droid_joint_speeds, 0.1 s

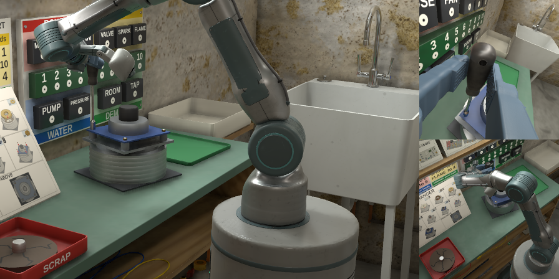R joints -11 23 98 -70 85 -59, 577 -133 319, 8 -94 -34, -100 -8 0, 31. Torso joints 75. Base. Camera -357 1470 632, 34 -90 -27, -93 -36 4

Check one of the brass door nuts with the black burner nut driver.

[0.00, 0.00, 0.00, 0.00, 0.00, 0.00, 1.00, 0.000, 0.000, 0.000, 0.00]
